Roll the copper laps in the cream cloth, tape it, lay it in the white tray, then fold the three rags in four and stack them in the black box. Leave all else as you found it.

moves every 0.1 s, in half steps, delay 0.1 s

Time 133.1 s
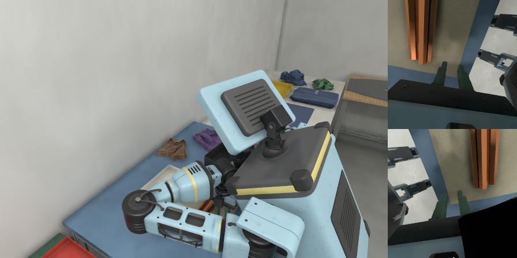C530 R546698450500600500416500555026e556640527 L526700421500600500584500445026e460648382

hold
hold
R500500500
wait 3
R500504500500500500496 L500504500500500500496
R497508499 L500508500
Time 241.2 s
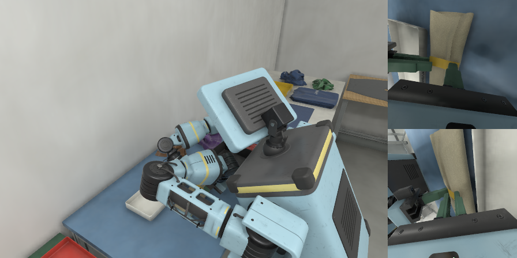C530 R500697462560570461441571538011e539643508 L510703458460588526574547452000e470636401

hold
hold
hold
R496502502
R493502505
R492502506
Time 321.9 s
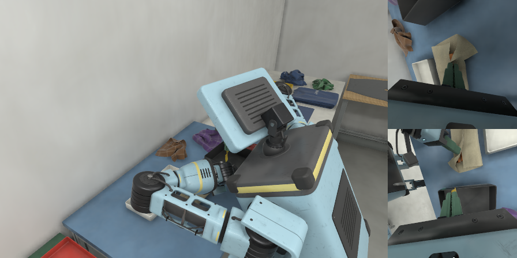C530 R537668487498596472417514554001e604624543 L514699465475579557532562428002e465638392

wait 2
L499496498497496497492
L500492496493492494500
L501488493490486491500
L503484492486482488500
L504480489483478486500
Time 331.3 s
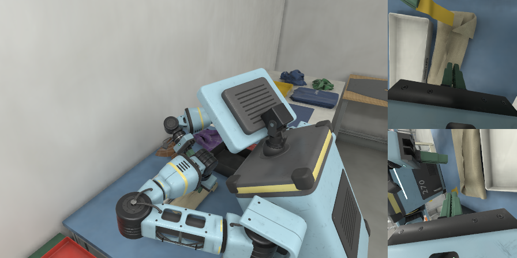C530 R503681476556557440452581532001e548641520 L504692450490593534580528447004e458641372

R483522460 L503502501504500500500
R485522470497502497500 L504502500504502500500
R490522476 L504502498504502500500
R492520482 L502504499
R493518483 L502504499502500499500
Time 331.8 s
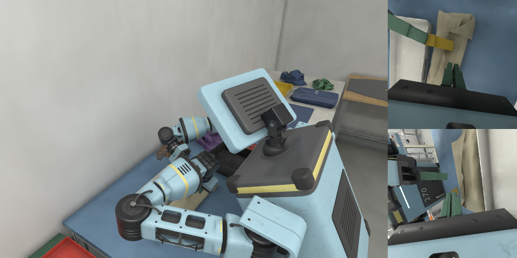C530 R499687466558553437455584530001e543647514 L504692450490592538580530448004e458642371

R493514490499500498500
R495510493 L502500499503500501500
hold
hold
hold
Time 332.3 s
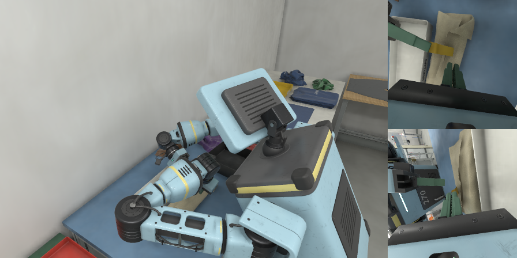C530 R497690463558552437456585529001e541650511 L505693450490591539580531448004e458643371

R500502500 L500502504498500501500
L499504509494498502500
R500504500501500502500 L499506513488496503500
R500506500 L499508518485496504500
R498508501 L501508522483496507500
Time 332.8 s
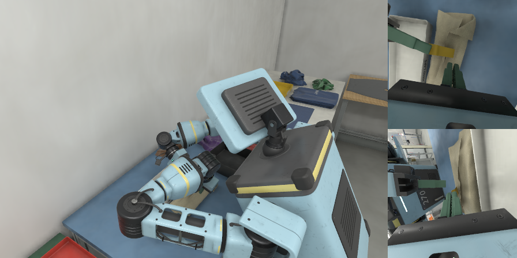C530 R497690463558552437455584529001e541650511 L505694451488593535580530448004e459642375

R497508499501500502500 L499508522483494507500e519482553
R498508501 L498510520483494507500
R498508501503500503500 L499510518485496506500
R498508501 L497512514489498505500
R498504501502500504500 L496512511493498505500
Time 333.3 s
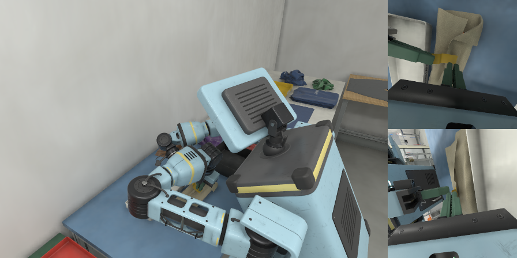C530 R497693463557554438454583530001e541651511 L505696457482596519581526447004e463639388

R496506502502500504500 L496514506495498504500
R497506503502500504500 L498514505496498502500
R496508502503500503500e502492499 L500512504
R496508502504500505500 L499512503498500501500
R496506502 L498510501
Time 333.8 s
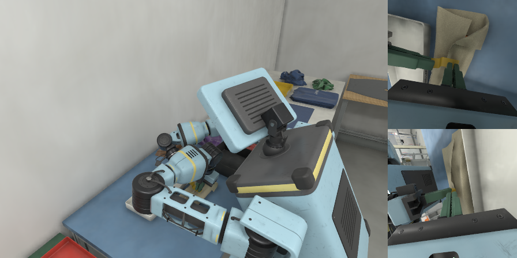C530 R496694464555557439451581532001e541650511 L504700459479597515581526447004e465640393

R497506503502500504500 L500508500
R497506503 L500506500
R498502501501500502500 L500504500500500500497
hold
R500500500 L500502500500500500506
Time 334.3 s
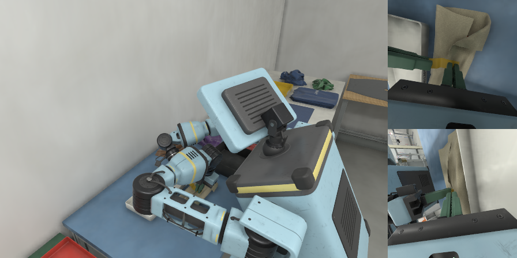C530 R495696464553560440449579533001e541650511 L504702459479597514581526447000e465641393

hold
hold
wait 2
R498502501501500502500
R496504502504500505500
R496506502506500508500
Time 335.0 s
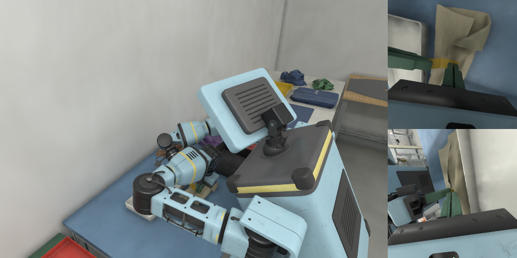C530 R495696464553561441448579534001e541649511 L504702459479597514581526447002e465641393

R495510504507500510500
R493512505507500512500
R494510502510500513500
R496510502510500513500
R497510503507500512500
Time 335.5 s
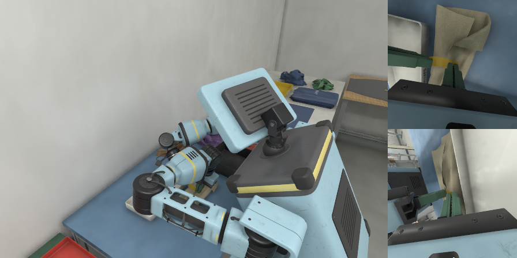C530 R494699465547569445440570539001e542647513 L504702459479597514581526447002e465641393

R497508503506500508500e504486505
R496504502504502505500
hold
R500502500501500502500
hold
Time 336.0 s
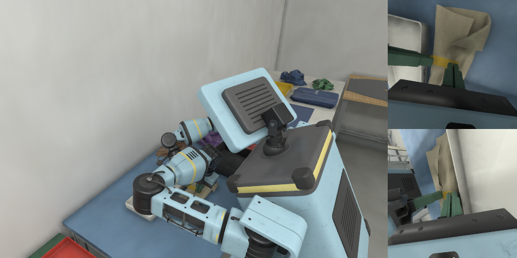C530 R493700465541575448436564542001e544645515 L504702459479597514581526447002e465641393

hold
R498500501500500500510
R499498503500500500508
hold
hold
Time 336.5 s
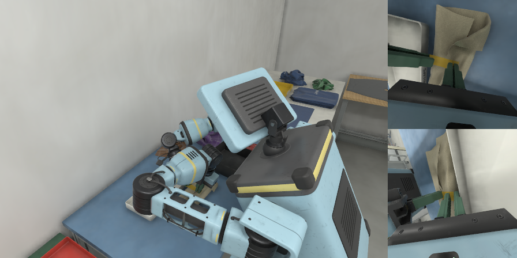C530 R493700465541575449436564542008e544645515 L504702459479597514581526447002e465641393

hold
R498498501
R497496503
R495492504
R496490506
R496488506
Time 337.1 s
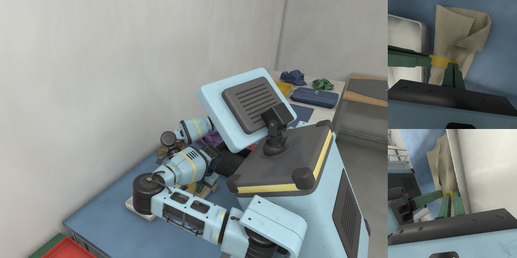C530 R492699466541575449436564542009e544644515 L504702459479597514581526447002e465641393

R495486509
R495480509
R499476507
R500480504
R500486504
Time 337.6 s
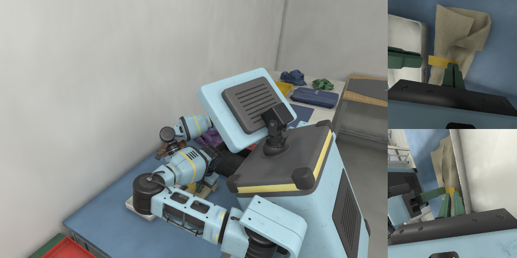C530 R491694468541575449436564542009e544643514 L504702459479597514581526447002e465641393

hold
hold
R500500500
hold
R501500502500500500531
R504498509
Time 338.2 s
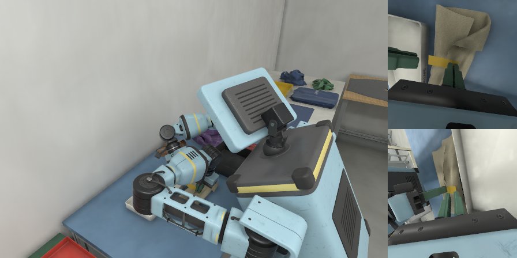C530 R491693469541575449436564542011e544642515 L504702459479597514581526447002e465641393

R510494522499500498500 L498500501
R519488540e520488522 L498498501499500498500
R527486554498500496500e528490529 L500494500
R532482558499500498500e534486533 L501494502499500498500
R533482557503498501500 L501494502497500497500
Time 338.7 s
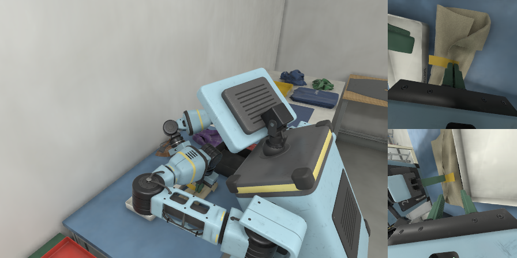C530 R496690478542574448437566542040e548640519 L504701459480597514581525447002e465641393

R536480548508498508500 L496494502496500495500
R537482534514498512500 L494496502495500493500
R538480527517498514500 L493498505494500492500
R538482523520498515500e554460529 L492498506493500490500
R536482524521496517500e552458524 L492500506493500488500
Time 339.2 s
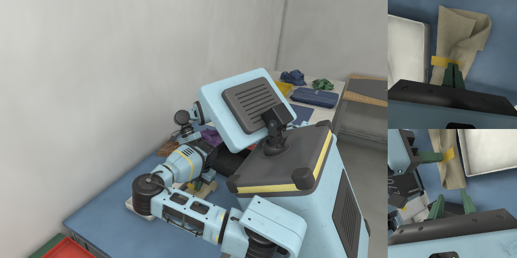C530 R506685489535583457430554547040e561634529 L502700460486599509582517446002e465641393

R536480524521496517500 L490500507493500488500
R536480524521498517500 L491500508493500490500
R536480524521498517500 L492500508494498492500
R539480525521496517500 L493502505494500492500
R536480524521498517500 L494504502495500493500
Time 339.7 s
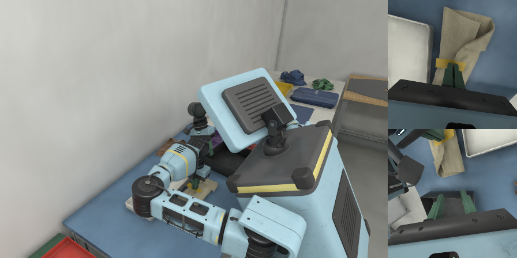C530 R516680496521595475422531554040e576624536 L500700462496600503584505445002e465643393

R536478524521498517500e559472510 L496506502
R536478524521496517500 L498508501499500498500
R536480524521498517500 L498508501498500496500
R533482521520498515500 L498508501
R524486516514498512500e534508509 L500506500
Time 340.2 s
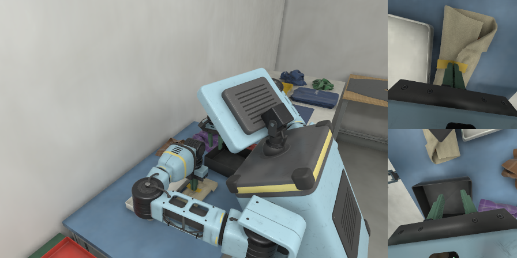C530 R526674503504600495417507555040e592618539 L499702462500600501584501445002e464645393

R516490511509498507500e519516509 L500504500
R508496508
hold
hold
hold
hold
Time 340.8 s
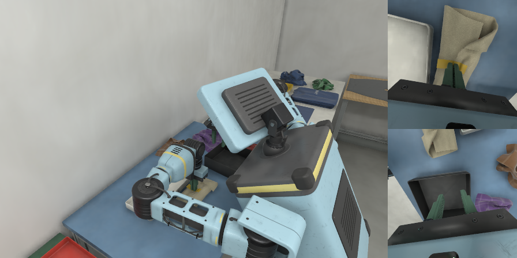C530 R529672505500600500416500554040e598620541 L499702462500600500584501445002e464646393

L500500500
L500496500
L500492500499500498500
L498490501497500497500
L494492502495500493500
L493496505493500490500
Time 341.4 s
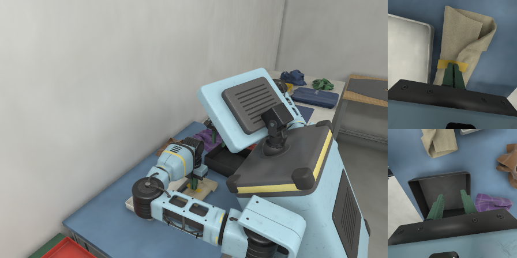C530 R529672505500600500416500554040e598620541 L499701462501600499584498445002e465645393

L492498506491500484500e503502507
L489498509488500481500
L489500509488500481500
L491500508488500481500
L490500507488500483500
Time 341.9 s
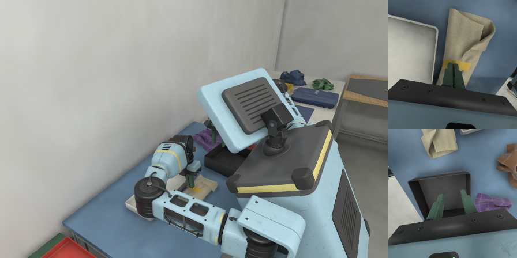C530 R529672505500600500416500554040e598620541 L496700464517598489582480446002e466647395

L492502506490500487500
L495506504493500490500
L498508501497500493500
L500510500
L500510500497500499500
